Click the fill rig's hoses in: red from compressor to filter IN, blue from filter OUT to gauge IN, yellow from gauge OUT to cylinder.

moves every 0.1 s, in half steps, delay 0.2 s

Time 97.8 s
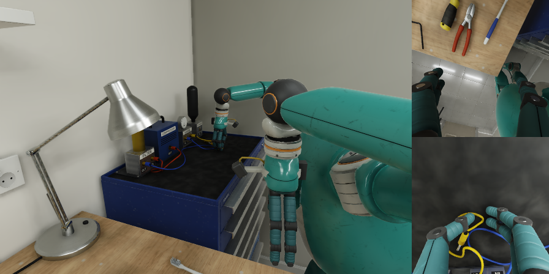C518 R513598532496600502456500410020t500481645i512518646m488517646e584536559 L531574353501600500513499599126t500575645i512426647m488426647e570524289

hold
hold
Rt500504500i500496500m500496500
Rt500505500m500495500
Ri500495500
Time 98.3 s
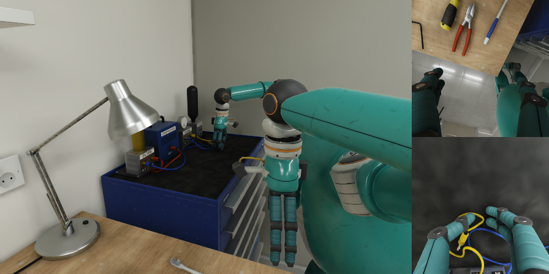C518 R513598532496600502456500410019t500482645i512518646m488517646e584536559 L531574353501600500513499599126t500575645i512426647m488426647e570524289

R499506497t500499500i500495500m500495500
Rt500499500i500495500m500495500
Ri500495500m500495500
Ri500495500m500495500
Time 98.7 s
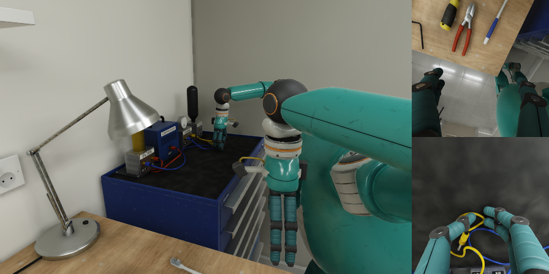C518 R513598532497600502456500410013t500483646i512512647m488512647e584536559 L531574353501600500513499599126t500575645i512426647m488426647e570524289

Ri500495500m500495500
Ri500495500m500495500
Ri500495500m500494500
Ri500495500m500493499
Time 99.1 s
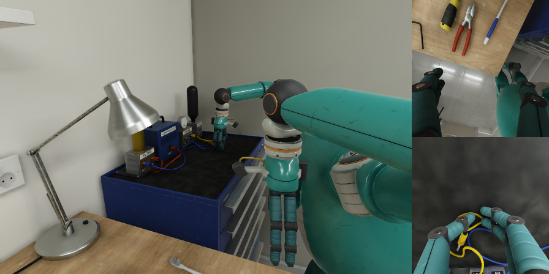C518 R513598532496600502456500410008t500482646i512507647m488507647e584536559 L531574353501600500513499599126t500575645i512426647m488426647e570524289

Rt500502500i500499500m500497499
Rt500512496i500493497m500490495
Rt500522490i500486492m500482490
Rt500528486i500482489m500478487
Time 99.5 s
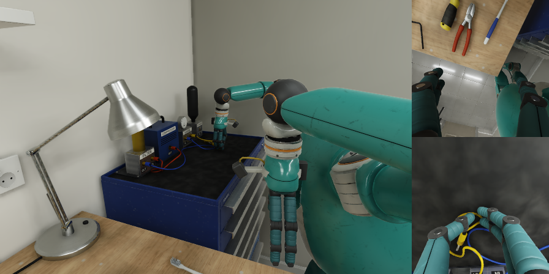C518 R513597531496600502456500410006t500481646i512503647m488506648e584536559 L531574353501600500513499599126t500575645i512426647m488426647e570524289

hold
Rt500517491i500487493m500487493
R500500500
hold
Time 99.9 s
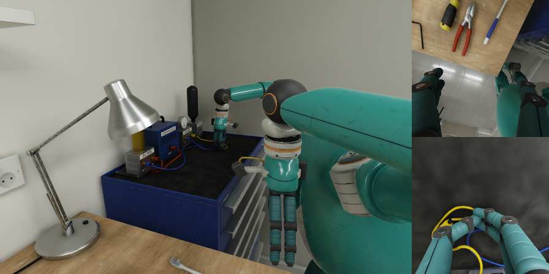C518 R513598531497600502456500410000t500494641i512495643m488496643e584536559 L531574353501600500513500599126t500575645i512426647m488426647e570524289

Ri500488493
Rt500516491
R502498501m500487492
R505494498500494500500
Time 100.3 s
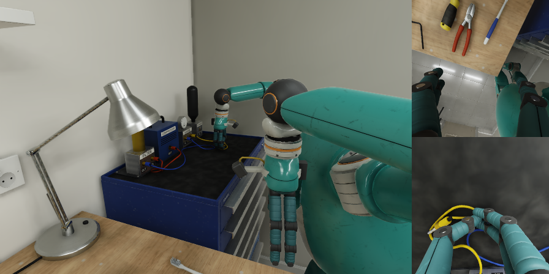C518 R513598531496600502456500410000t500494641i512495643m488495643e584536559 L531574353501600500513500599126t500575645i512426647m488426647e570524289

R518494488500480500500
R530494479500468500500i500487493
R538496474500460500500
R541498473500458500500
